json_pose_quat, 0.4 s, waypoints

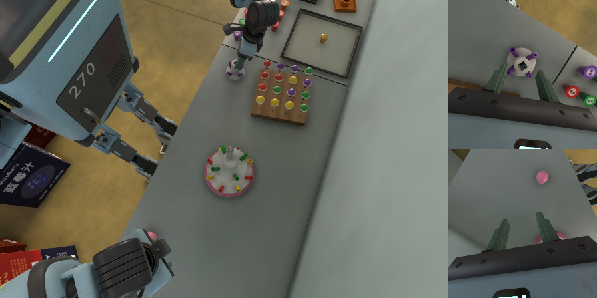R 411 -345 1009, 0 -1 -100, -87 49 0, 50. L 356 332 886, -28 -7 -96, -23 97 0, 53. Base. Camera 532 -232 1609, -13 29 -95, 93 37 -1
{"right": {"position": [0.411, -0.345, 1.009], "rotation": [0.003, 0.503, -0.864, 0.004], "gripper": 0.050}, "left": {"position": [0.356, 0.332, 0.886], "rotation": [0.143, 0.116, -0.983, 0.018], "gripper": 0.053}, "base": [0.000, 0.000, 0.000]}

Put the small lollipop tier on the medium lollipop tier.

{"left": {"position": [0.346, 0.330, 0.848], "rotation": [0.142, 0.116, -0.983, 0.018]}}
